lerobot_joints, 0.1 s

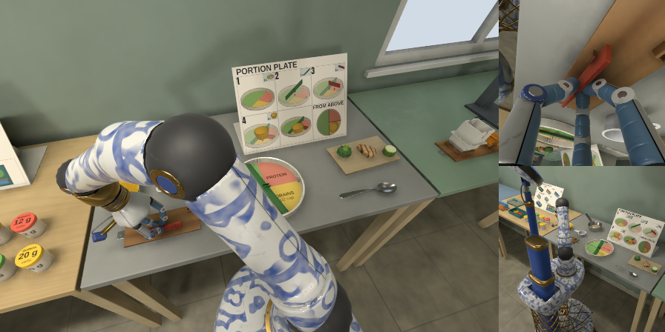R joints -44 31 9 96 -16 69 59, 363 295 38, -2 -32 -95, 100 1 -2, 2, tips 0 -11 146, 5 5 146, -6 5 145. Torso joints 462. Base. Head -15 49. Camera 15 131 633, 63 -17 -76, -26 -97 0
{"j1.pos": -44.2, "j2.pos": 31.1, "j3.pos": 8.5, "j4.pos": 96.0, "j5.pos": -15.7, "j6.pos": 69.4, "j7.pos": 58.9, "grip.pos": 1, "thumb_x.pos": 0.0, "thumb_y.pos": -11.4, "thumb_z.pos": 146.4, "index_x.pos": 5.0, "index_y.pos": 5.1, "index_z.pos": 145.7, "middle_x.pos": -6.1, "middle_y.pos": 5.0, "middle_z.pos": 145.4, "t1.pos": 461.6, "forward.pos": 0.0, "left.pos": 0.0, "turn_left.pos": 0.0, "pan.pos": -14.9, "tilt.pos": 49.3}

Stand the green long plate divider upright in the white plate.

{"j1.pos": -44.2, "j2.pos": 30.6, "j3.pos": 8.6, "j4.pos": 95.7, "j5.pos": -15.7, "j6.pos": 70.1, "j7.pos": 58.5, "grip.pos": 2, "thumb_x.pos": 0.0, "thumb_y.pos": -11.7, "thumb_z.pos": 146.0, "index_x.pos": 5.7, "index_y.pos": 4.6, "index_z.pos": 145.5, "middle_x.pos": -6.7, "middle_y.pos": 5.0, "middle_z.pos": 145.2, "t1.pos": 461.5, "forward.pos": 0.0, "left.pos": 0.0, "turn_left.pos": 0.0, "pan.pos": -14.9, "tilt.pos": 49.3}
